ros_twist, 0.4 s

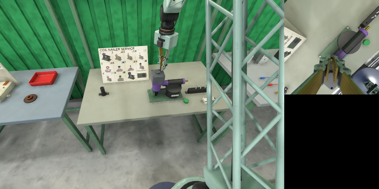R 816 -45 263, 0 -1 -100, -81 -59 1, 7. Camera 59 200 815, 67 -9 -73, -13 -99 0

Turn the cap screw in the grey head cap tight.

twist: {linear: {x: 0.000, y: 0.000, z: 0.000}, angular: {x: 0.00, y: -0.01, z: -1.53}}
gripper: {position: 0.000}
